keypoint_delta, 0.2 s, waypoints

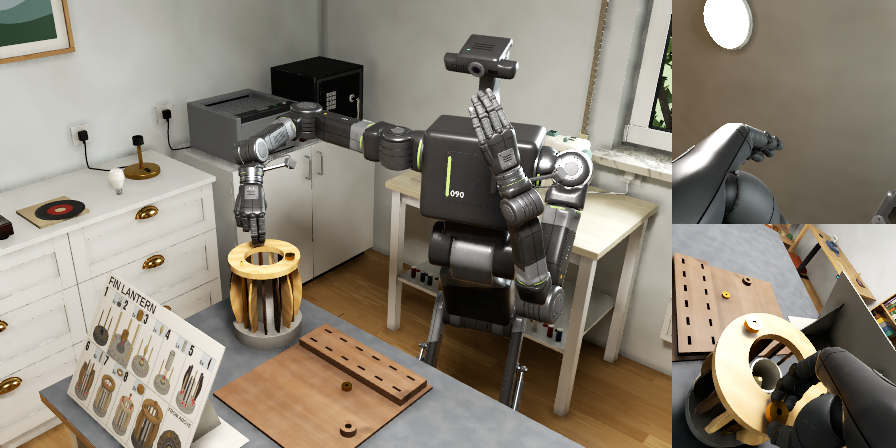R -200 804 1562, 0 100 1, 5 1 -100, 16, tips 13 31 124, 24 62 125, 6 61 125, -9 41 57, -21 41 52. L 328 431 1435, -34 -53 78, 21 76 61, 96, tips 15 12 123, 21 -106 124, 4 -106 125, -13 -107 122, -28 -104 102. Base. Camera 1885, 0 44 90, 100 0 0

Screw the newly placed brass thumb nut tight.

R502499500508501481490500513t505516495i499494498m500495498r499501499l500500499 L500500500500500500500500499 B500500500
